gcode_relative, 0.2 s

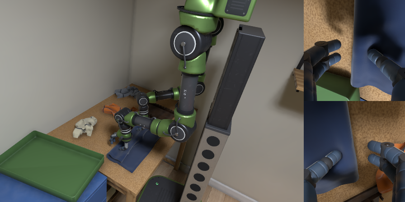R 374 -48 53, 44 -6 -90, 89 -12 44, 41, tips 0 -30 145, 12 29 147, -12 29 147. L 389 163 52, 43 -6 -90, -89 13 -44, 41, tips 0 30 146, 12 -29 147, -12 -29 147. Base. Camera -36 956 939, 25 -81 -52, -92 -37 13

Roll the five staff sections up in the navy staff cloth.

T1 G91 G1 X-1.5 Y-4.3 Z12.9 A1.1 B0.2 C0.5 S92.8
T1 M100 (thumb) 0.0 -24.3 -2.0
T1 M100 (index) 0.0 17.2 0.1
T1 M100 (middle) 0.0 16.4 0.1
T2 G91 G1 X-2.2 Y1.1 Z10.1 A0.0 B0.0 C0.0 S94.9
T2 M100 (thumb) 0.0 25.1 -3.4
T2 M100 (index) 0.0 -17.4 0.1
T2 M100 (middle) 0.0 -17.4 0.1
